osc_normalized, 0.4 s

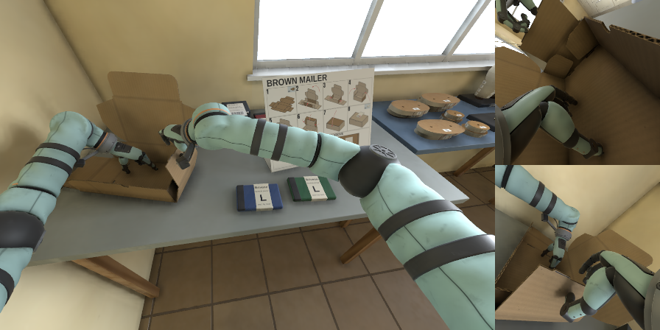R 600 171 136, 22 29 -93, 57 73 37, 26, tips 13 13 91, 14 65 91, 5 37 62. L 653 327 13, 9 0 -100, -11 99 -1, 54, tips 15 7 103, 13 -83 106, 5 -37 62. Base. Head -3 30. Camera 217 -8 454, 71 -4 -70, -5 -100 1

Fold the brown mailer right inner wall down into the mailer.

[0.025, 0.332, -0.082, -0.041, 0.035, 0.004, 0.54, -0.002, 0.039, 0.000, 0.002, -0.020, -0.004, 0.000, 0.000, -0.018, 0.000, 0.002, 0.000, 0.000, 0.000, 0.000, 0.02, 0.000, 0.000, 0.000, 0.000, 0.010, 0.007, 0.000, 0.000, 0.000, 0.000, 0.000, 0.000, 0.000, 0.000]
